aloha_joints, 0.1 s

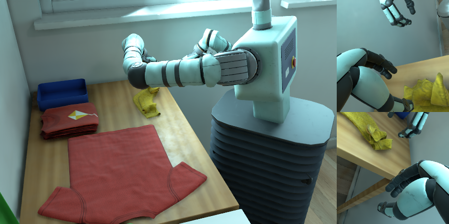R joints 29 37 -21 138 71 -119 73, 421 -152 845, 0 0 -100, 94 35 0, 19, tips 13 24 105, 18 56 105, 4 55 105. L joints 83 34 -62 75 123 -74 -26, 545 -21 866, 2 -2 -100, 12 99 -2, 49, tips 13 -8 105, 18 -70 105, 3 -70 105. Torso joints 184. Base. Camera -192 1156 1536, 41 -74 -53, -88 -48 0
[1.441, 0.586, -1.084, 1.317, 2.141, -1.299, -0.456, 0.61, 0.013, -0.008, 0.105, 0.018, -0.070, 0.105, 0.003, -0.070, 0.105, 0.509, 0.653, -0.370, 2.410, 1.231, -2.077, 1.275, 0.24, 0.013, 0.024, 0.105, 0.018, 0.056, 0.105, 0.004, 0.055, 0.105, 0.184, 0.000, 0.000, 0.000]

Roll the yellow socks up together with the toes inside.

[1.549, 0.515, -1.168, 1.246, 2.136, -1.395, -0.345, 0.62, 0.013, -0.008, 0.105, 0.018, -0.070, 0.105, 0.004, -0.070, 0.105, 0.509, 0.654, -0.369, 2.411, 1.233, -2.077, 1.276, 0.24, 0.013, 0.023, 0.105, 0.018, 0.055, 0.105, 0.004, 0.055, 0.105, 0.184, 0.000, 0.000, 0.000]
